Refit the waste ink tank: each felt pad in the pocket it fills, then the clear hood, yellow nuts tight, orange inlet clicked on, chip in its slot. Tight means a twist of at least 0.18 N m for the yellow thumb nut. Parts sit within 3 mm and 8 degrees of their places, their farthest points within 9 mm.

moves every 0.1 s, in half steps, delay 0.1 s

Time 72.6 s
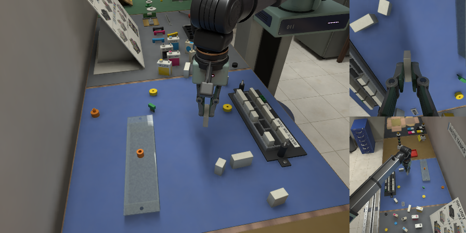C541 R524590360499600500401499512011e538536381

R655506515500462497500
R635516514499466498500
R596526511499474498500
R562532505500482500500
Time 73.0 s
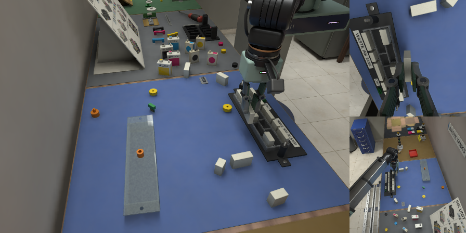C541 R550591363500600500400500491011e561537385

R531524503
hold
hold
hold
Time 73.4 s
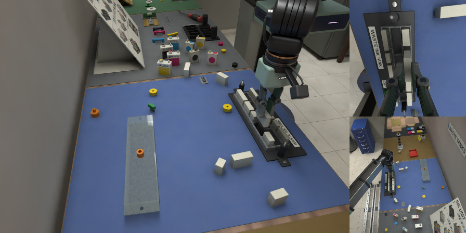C541 R557595363499600500401499483011e568541386

hold
R500512500
R498524501
R498534501
R498536501
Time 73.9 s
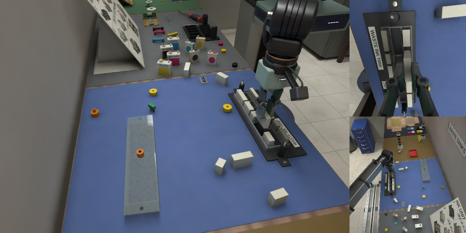C541 R558597363500600500401500483011e568542386

R500536500
R500534500
R500530500
R500528500
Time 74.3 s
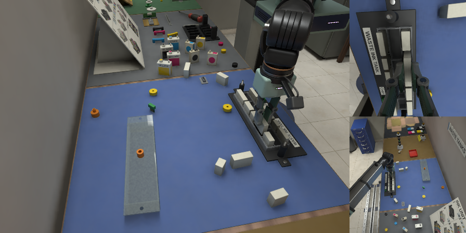C541 R557602363500600500401500483011e568547386

R500522500
R500520500
hold
hold
